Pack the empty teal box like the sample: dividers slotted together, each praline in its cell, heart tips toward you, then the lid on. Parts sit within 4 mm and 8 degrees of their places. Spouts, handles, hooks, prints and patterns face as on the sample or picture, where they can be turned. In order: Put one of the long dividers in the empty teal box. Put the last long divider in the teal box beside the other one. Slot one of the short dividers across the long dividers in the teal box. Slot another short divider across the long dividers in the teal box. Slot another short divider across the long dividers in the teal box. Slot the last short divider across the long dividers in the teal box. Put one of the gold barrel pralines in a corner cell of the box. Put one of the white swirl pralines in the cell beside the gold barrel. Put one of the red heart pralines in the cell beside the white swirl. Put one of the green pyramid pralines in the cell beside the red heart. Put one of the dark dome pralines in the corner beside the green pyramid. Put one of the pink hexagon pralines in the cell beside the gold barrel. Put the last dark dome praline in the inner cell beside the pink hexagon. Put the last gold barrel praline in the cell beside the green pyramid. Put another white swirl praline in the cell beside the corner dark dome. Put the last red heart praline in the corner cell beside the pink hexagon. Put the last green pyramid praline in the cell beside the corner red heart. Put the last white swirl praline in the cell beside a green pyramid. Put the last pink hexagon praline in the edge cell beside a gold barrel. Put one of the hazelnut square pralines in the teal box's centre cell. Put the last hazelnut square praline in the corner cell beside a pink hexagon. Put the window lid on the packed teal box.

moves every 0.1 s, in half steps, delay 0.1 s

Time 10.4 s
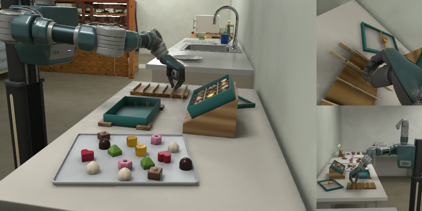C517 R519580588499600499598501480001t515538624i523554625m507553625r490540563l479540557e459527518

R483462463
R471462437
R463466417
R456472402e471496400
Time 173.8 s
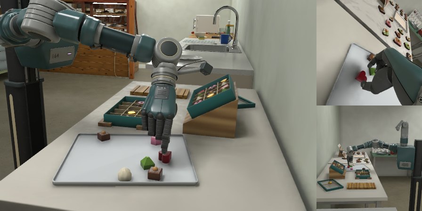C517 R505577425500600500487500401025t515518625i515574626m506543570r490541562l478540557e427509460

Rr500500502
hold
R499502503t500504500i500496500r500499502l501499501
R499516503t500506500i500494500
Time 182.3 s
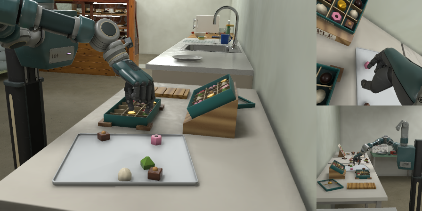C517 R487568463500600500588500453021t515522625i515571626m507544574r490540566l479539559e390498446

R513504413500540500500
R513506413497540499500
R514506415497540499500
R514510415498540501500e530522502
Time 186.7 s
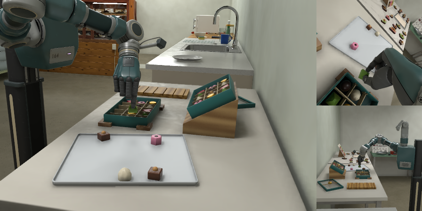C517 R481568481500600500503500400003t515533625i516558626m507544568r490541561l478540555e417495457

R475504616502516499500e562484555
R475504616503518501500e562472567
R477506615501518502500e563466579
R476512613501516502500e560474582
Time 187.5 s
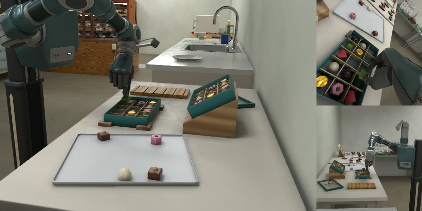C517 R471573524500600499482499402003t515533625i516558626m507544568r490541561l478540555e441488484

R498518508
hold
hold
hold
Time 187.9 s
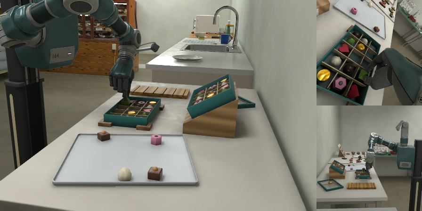C517 R471576525499600500481500402003t515533625i516558626m507544568r490541561l478540555e444491487

R498514501500504500500t501504499i500496499r500500499
R500528500500506500500t500501500i500499500r500500499
R500528500t500499500i500501500r500500501
Rt500499500i500501500r500500501
R499498503t500498500i500502500
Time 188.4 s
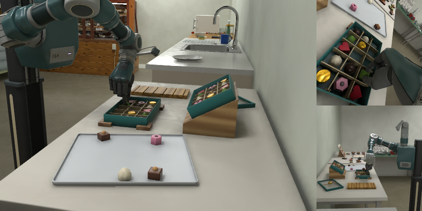C517 R471580525499600500479500402004t515532625i516559626m507544568r490541561l478540555e445494487

R499486503t500495500i499507500m500500502r500500501l500500501
R499476503m500499503r500500502l500499502
R499468503m500499504l501499503
R499464503r500500502l501499503
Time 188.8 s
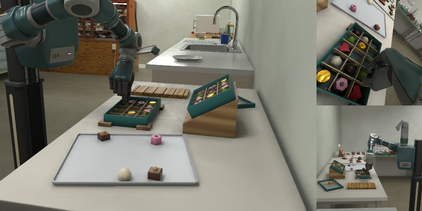C517 R471578525499600500479500402011t515528625i515564626m507544570r490541563l478540556e444492487

R499464503m499500502r500500502
R499476503r500500502
hold
Rm500500501
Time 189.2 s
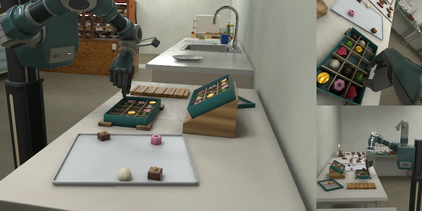C517 R471572525499600501479500402012t515527625i515566626m506543573r490540565l479539559e442489486

hold
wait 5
R500502504499496498500t500503499i500496499
R500502507499490498500t501506499i501493499m500500498r500500498l500500499
R499502510500484500500t500502500i500497500m500501500r500500501l500500501
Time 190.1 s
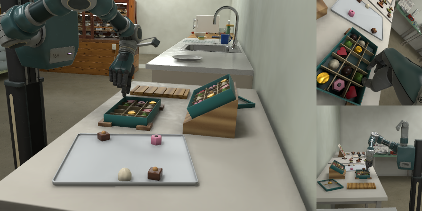C517 R472572525500600500480500402011t515528624i515565626m506543574r490540566l479539559e442489486

R501502513500478500500t500503499i500497499m500500499r500500499l500500499
R504502517500472500500t500499500i500502500m500500501r500500501l500500501
R506502520500466500500m500500501
R504502521500464500500t500499501
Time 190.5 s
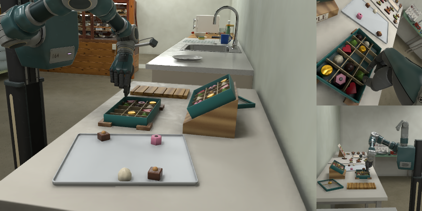C517 R472573527500600500494500400005t515532624i516561625m506543573r490540565l478539559e443489487

R504504521500464500500
R503504519500464500500
R503502519500464500500
R504504521500464500500
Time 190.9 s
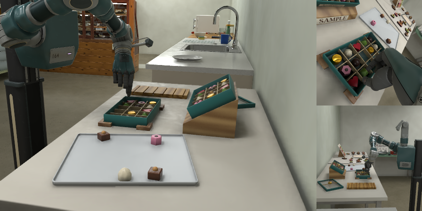C517 R473573531499600500520500402007t515531625i516563625m506544574r490540566l478539560e443488488

R504506521499466498500
R503510519499468498500e500496504
R504510517500470500500
R501514513500476500500
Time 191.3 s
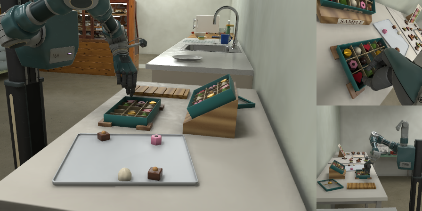C517 R474574534500600500541500409007t515531625i516563625m506544574r490540566l478539560e443488489

R501518509500484500500
R500514507500492500500
hold
hold
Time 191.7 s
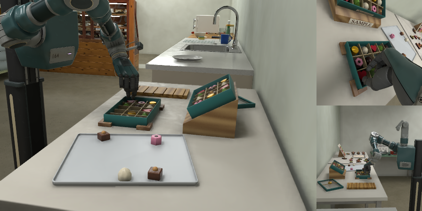C517 R475578536500600500555500416007t515531625i516563625m506544574r490540566l478539560e444489489

hold
R498508501
R498516501
R499516503
R499512503
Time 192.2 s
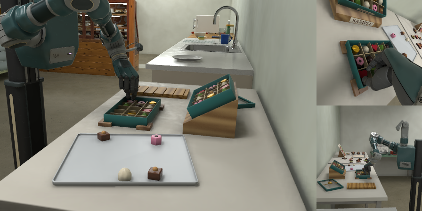C517 R475579536500600500555500416007t515531625i516563625m506544574r490540566l478539560e444490489

hold
hold
hold
hold
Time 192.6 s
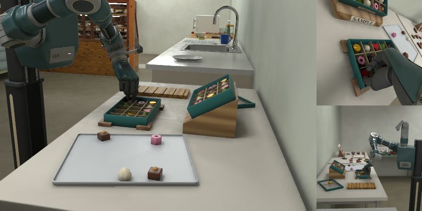C517 R475581536500600500555500416007t515531625i516563625m506544574r490540566l478539560e445491489

Rt500501500i500498500
Rt500505499i500497499m500500499r500500499l501500499
R498500501500496500500m500500497r500500497l501500497
R497500499500488500500t500505499i500497499
R496500498500482500500m500500497r500500497l500500497
R496500498500480500500m500500497r500501498l500501498
R497500499500484500500m500500497r500501498
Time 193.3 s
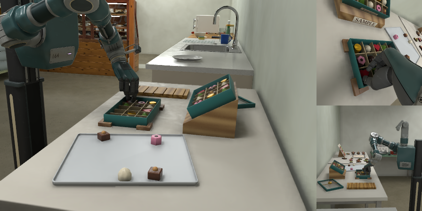C517 R474581536500600500560500420005t515533624i515562625m506544571r490540563l479539557e444490488

hold
hold
hold
Rt500503499
Rt501500500i500499500m500500502r500500502l500500501
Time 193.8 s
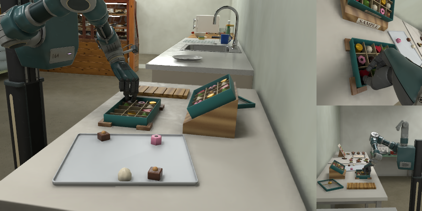C517 R474581535500600500566500425004t515533624i515562625m506544569r490541561l479540555e443490486

Rt501497500i500502500r500499503l500500502
Rt500496500m500500502r500498503
Rt500496500i500503500m500500502r500499503l500500502
Rt500497500m500500502
Rt500499500i499501501m500500502
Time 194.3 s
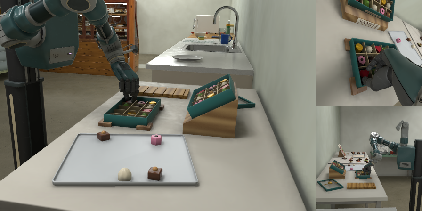C517 R474581535500600500566500425009t515530624i516564625m507544572r490539565l478540558e443490486

R498496501t500501500i499501501m500500502l501499501
R498484501t500505499i500498499m499500500r500501499l501499500
R498466501t500501500i500499500m500500501r500501500l500499501
R499454503t500499500i500501500m500500501l500500501
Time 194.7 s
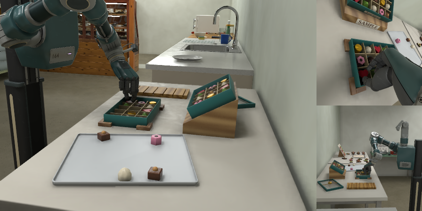C517 R474580535499600500566501425008t515531624i515564625m506544573r490540565l479539559e442489486

R499450503i500501501r500500501
R499462503
R499480503
hold
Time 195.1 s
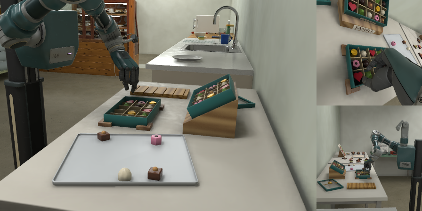C517 R474571535500600500566500425009t515530624i515564626m506544574r490540566l479539560e438484484

hold
R500500488t500498500i500502499
R500498471t500492500i500508499
R503496446499502498500t500490501i499510500
R503496424t500493500
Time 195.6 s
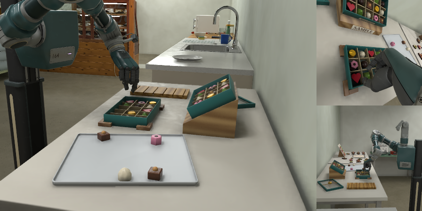C517 R474570534499600500566501425011t515529624i516565625m506544574r490540566l479539560e436483482

R505496404500504500500i500503500e436498430
R504494392500504500500
R507494389500504500500
R507496389
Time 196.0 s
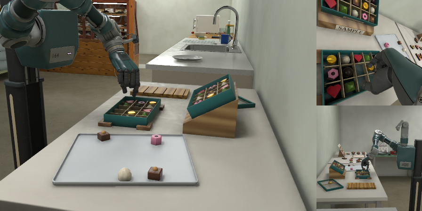C517 R475569514500600500564501423023t515520624i515574625m506544574r490540566l479539560e424483468

R507496389497504499500
R507496389497504499500
R508496388499504498500
R507496386500504500500e426542455
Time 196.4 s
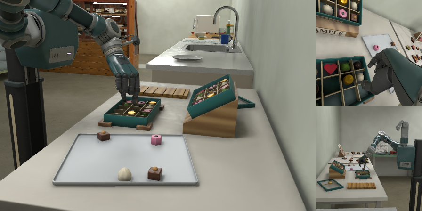C517 R477569490500600500562500422023t515520624i515574625m506544574r490540566l479539560e408487456

R506498387e432546461
R507500389497504499500e439552465
R507498389497504499500e447544473
R507500389499504498500e458532482
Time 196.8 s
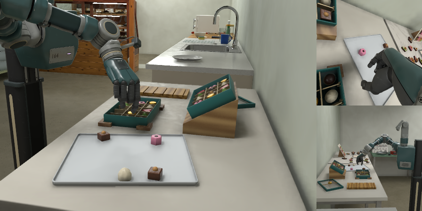C517 R478569469499600501561501421023t515520624i515574625m506544574r490540566l479539560e394495447

R507500389499504498500
R507502389
R507504389500504500500
R507506389
